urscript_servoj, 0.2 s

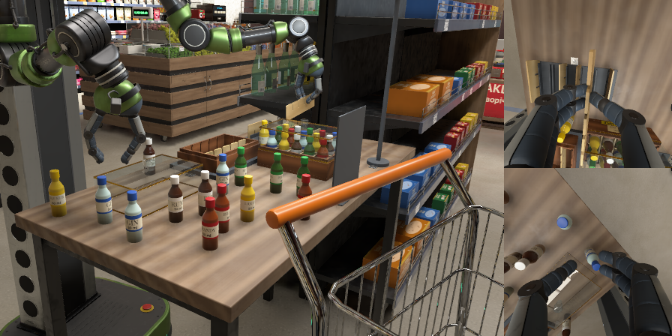R joints 22 -6 116 27 -93 124, 422 -322 1004, -12 -10 -99, -76 -63 16, 32, tips 0 -25 146, 12 24 147, -12 24 147. L joints 31 26 74 20 -73 135, 593 512 1002, -10 9 -99, 98 -18 -12, 0, tips 0 8 144, 12 -7 146, -12 -6 146. Torso joints 788. Base. Camera 1004 -1033 1283, -35 88 -32, 93 37 3
servoj([0.3761, -0.0976, 2.0225, 0.4685, -1.6298, 2.1691]) # right
rq_move(190) # right
set_thumb([0.000, -0.025, 0.146]) # right
set_index([0.012, 0.024, 0.147]) # right
set_middle([-0.012, 0.024, 0.147]) # right
servoj([0.5482, 0.4604, 1.2851, 0.3506, -1.2711, 2.3573]) # left
rq_move(255) # left
set_thumb([0.000, 0.008, 0.144]) # left
set_index([0.012, -0.007, 0.146]) # left
set_middle([-0.012, -0.006, 0.146]) # left
set_torso([0.788])
set_base([0.000, 0.000, 0.0000])

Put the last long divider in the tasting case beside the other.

servoj([0.3773, -0.0980, 2.0233, 0.4694, -1.6300, 2.1683]) # right
rq_move(189) # right
servoj([0.5030, 0.3422, 1.5581, 0.3215, -1.4037, 2.4637]) # left
set_thumb([0.000, -0.013, 0.132]) # left
set_index([0.012, 0.010, 0.137]) # left
set_middle([-0.012, 0.012, 0.137]) # left
